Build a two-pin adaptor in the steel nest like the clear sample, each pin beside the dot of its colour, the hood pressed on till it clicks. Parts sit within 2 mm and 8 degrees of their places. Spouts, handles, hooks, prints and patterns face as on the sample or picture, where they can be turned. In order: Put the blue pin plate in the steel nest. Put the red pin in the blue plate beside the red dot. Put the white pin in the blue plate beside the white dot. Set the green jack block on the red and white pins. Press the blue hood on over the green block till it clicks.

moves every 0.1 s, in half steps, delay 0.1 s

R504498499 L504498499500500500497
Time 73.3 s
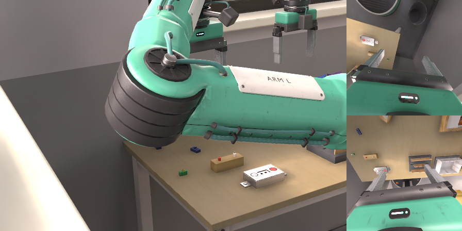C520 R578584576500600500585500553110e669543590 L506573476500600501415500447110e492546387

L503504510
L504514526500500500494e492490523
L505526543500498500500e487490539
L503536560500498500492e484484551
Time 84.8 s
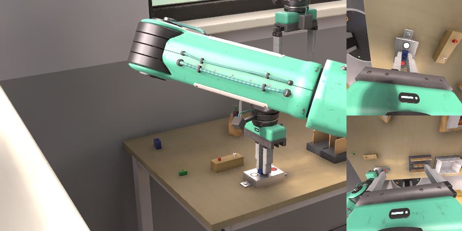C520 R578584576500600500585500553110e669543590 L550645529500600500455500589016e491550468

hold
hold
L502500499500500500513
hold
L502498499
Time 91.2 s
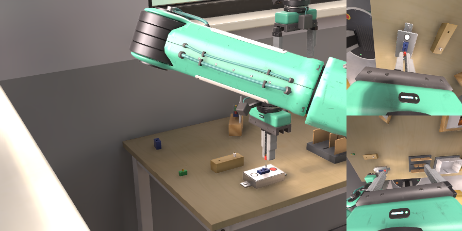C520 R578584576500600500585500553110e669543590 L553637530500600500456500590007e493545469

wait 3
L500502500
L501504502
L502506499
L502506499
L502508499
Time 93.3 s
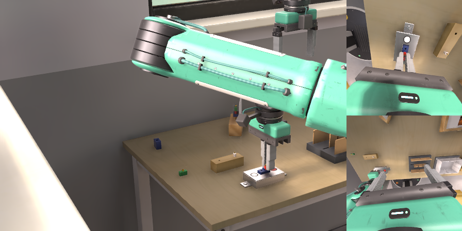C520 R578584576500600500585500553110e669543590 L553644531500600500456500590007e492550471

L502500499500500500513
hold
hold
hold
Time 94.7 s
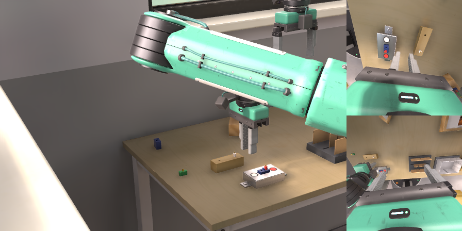C520 R578584576500600500585500553110e669543590 L540637544501600500455500589024e492547470

L466502533501500502500
L479500521
L489500512
L495500506
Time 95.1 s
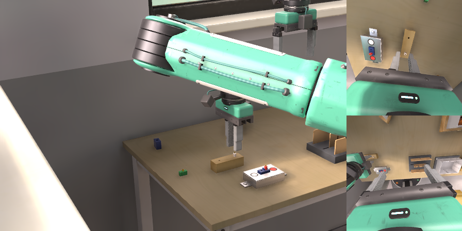C520 R578584576500600500585500553110e669543590 L533638551500600500455500589024e493549472

L499498502
hold
hold
hold
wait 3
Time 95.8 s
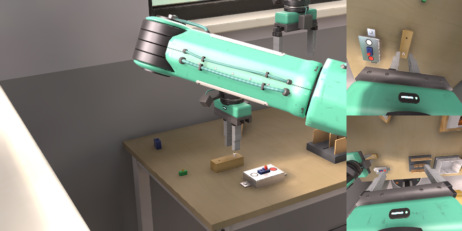C520 R578584576500600500585500553110e669543590 L533638551500600500455500589024e493550473

L503514497
L503528497
L501528498
L502522499
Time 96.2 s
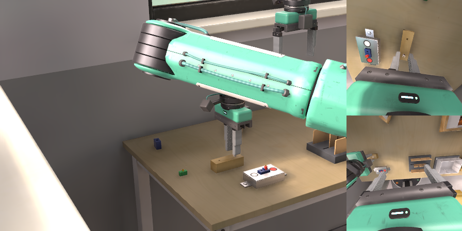C520 R578584576500600500585500553110e669543590 L533642551500600500455500589024e493551473

L502512499
L501502498
hold
hold
L502498499500500500495
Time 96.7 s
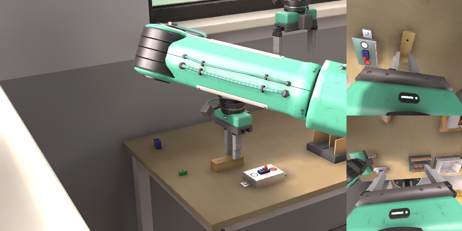C520 R578584576500600500585500553110e669543590 L533644551500600500455500589024e493553474

hold
L501498498500500500495
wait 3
L502498499500500500495
hold
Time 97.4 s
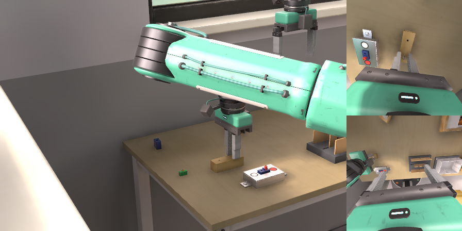C520 R578584576500600500585500553110e669543590 L533644551500600500455500589019e493553474

L502498499500500500495
hold
L500498500500500500497
Le504496505
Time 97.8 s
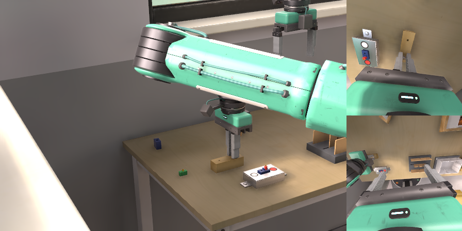C520 R578584576500600500585500553110e669543590 L533644551500600500455500589007e493553474

L501498498500500500497
hold
hold
L500484500
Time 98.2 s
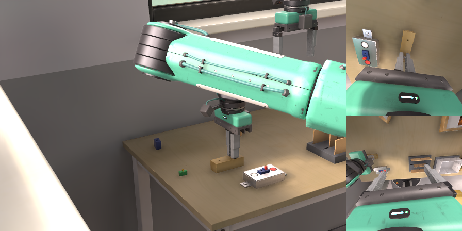C520 R578584576500600500585500553110e669543590 L533644551500600500455500589007e493552474

L500468500
L501458498
L505456494
L516458476
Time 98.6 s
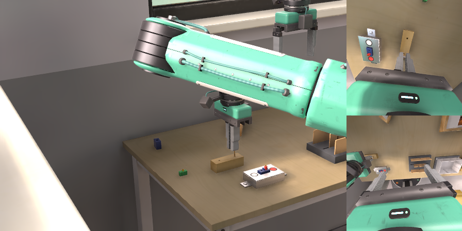C520 R578584576500600500585500553110e669543590 L533638551500600500455500589007e493550473

L528466456e495476476
L539482436e494478473
L546496425500502500500e492488473
L544500430e494494479
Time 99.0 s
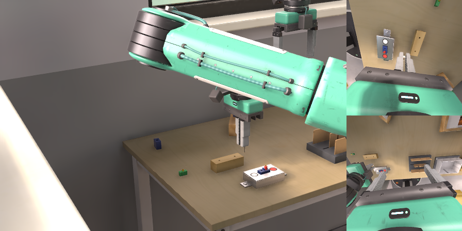C520 R578584576500600500585500553110e669543590 L540632540500600500455500589007e492545467

L537502443
L525506459
L517510474
L510516484
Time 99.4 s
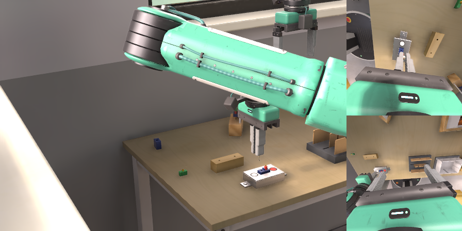C520 R578584576500600500585500553110e669543590 L546633529500600500456500590007e490544462

L506518492
L505512494
L503506497
hold
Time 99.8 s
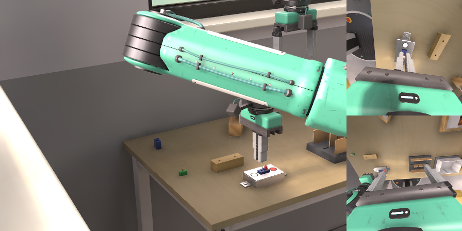C520 R578585576500600500585500553110e669543590 L547637528500600500456500590007e490546463

hold
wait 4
L502502499
L502504499
L500506500
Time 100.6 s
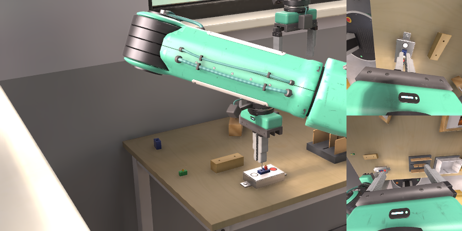C520 R578584576500600500585500553110e669543590 L547637528500600500456500590007e490546463

L500506500
L502506499
L504506499
hold
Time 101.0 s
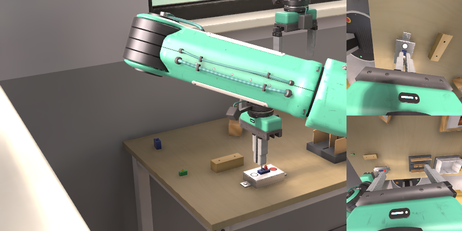C520 R578584576500600500585500553110e669543590 L547639528500600500456500590007e490547464

L501500498
hold
hold
L502506499
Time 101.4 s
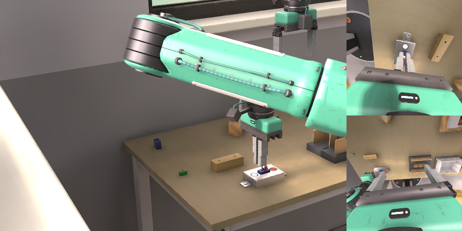C520 R578584576500600500585500553110e669543590 L547639528500600500456500590007e490547464

L502512499
L502516499
L502516499
L502512499e502502508
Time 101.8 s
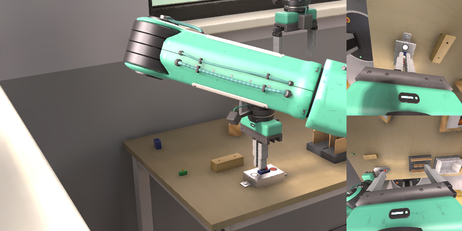C520 R578584576500600500585500553110e669543590 L547642528500600500456500590007e490549465

L502508499
hold
hold
hold
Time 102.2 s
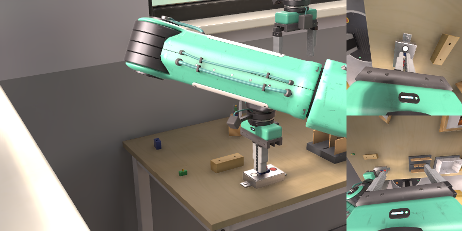C520 R578584576500600500585500553110e669543590 L547644528500600500456500590007e490549466

L502500499500500500513
hold
hold
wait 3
L499480498
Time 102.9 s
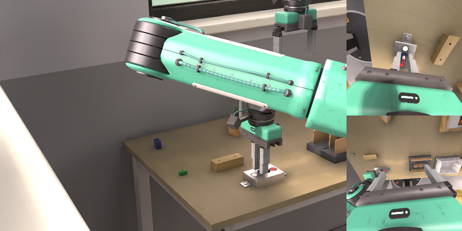C520 R578584576500600500585500553110e669543590 L548644528500600500456500590020e490549466

L496462499
L475458506
L450466513
L423484521500502500500
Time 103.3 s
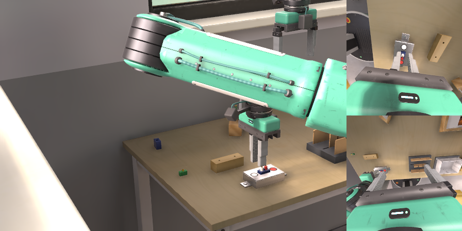C520 R578584576500600500585500553110e669543590 L545638528500600500456500590020e489547462

L407502524500502500503e487512471
L401512526e489514478
L401512526e490518482
L403510525501502502500e493520490
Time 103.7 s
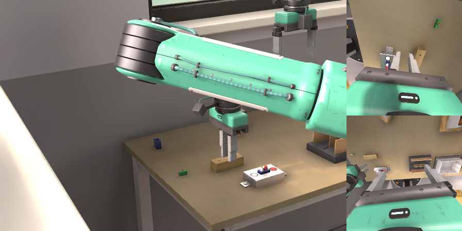C520 R578584576500600500585500553110e669543590 L525638534500600500457500590023e486549455

L409508523e495520497
L422506519e498512501
L442506515
L464502511
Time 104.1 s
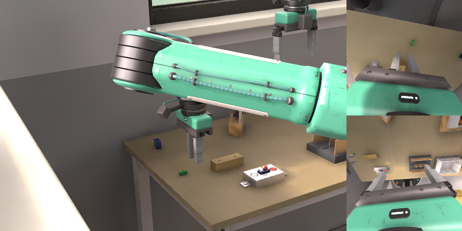C520 R578585576500600500585500553110e669543590 L505640539500600500457500590023e485552453

L479500506
L490502503500502500500
L496502501
L500500500
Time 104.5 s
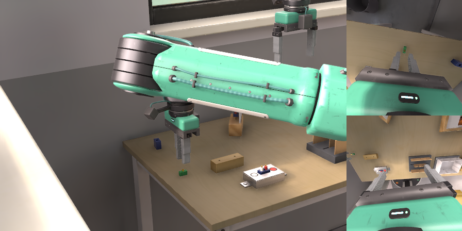C520 R578584576500600500585500553110e669543590 L499641541500600500458500591023e485554453

hold
hold
hold
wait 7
L502510499
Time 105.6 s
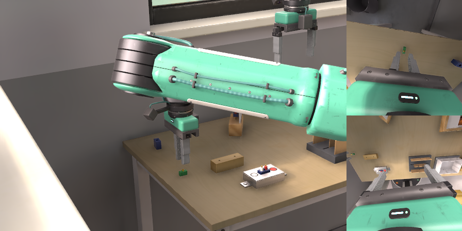C520 R578584576500600500585500553110e669543590 L498641541500600500458500591023e485554453

L502524499
L502532499
L502534499
L502526499
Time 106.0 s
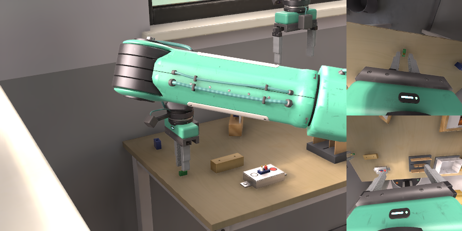C520 R578584576500600500585500553110e669543590 L498647541500600500458500591023e485556454

L501518498
L501508498
hold
hold
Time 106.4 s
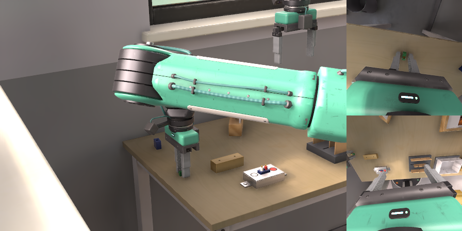C520 R578584576500600500585500553110e669543590 L498651541500600500458500591023e485559455

L502498499500500500477
hold
hold
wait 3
L502480499e503484503
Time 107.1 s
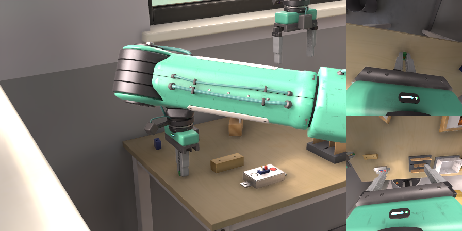C520 R578584576500600500585500553110e669543590 L498651541500600500458500591009e485559455

L506460498e502480501
L520442496e502476493
L539438490e504470493
L568452484
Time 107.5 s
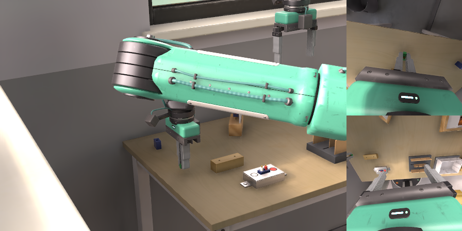C520 R578585576500600500585500553110e669543590 L500644540500600500458500591009e485554454

L594474478500498500500
L604484477
L603486475500498500500e511482524
L603486475e516478533
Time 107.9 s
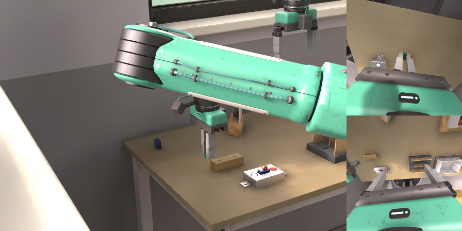C520 R578584576500600500585500553110e669543590 L518636536500600500457500590009e486549454

L603486475
L594488478500498500500
L580492482
L559502486
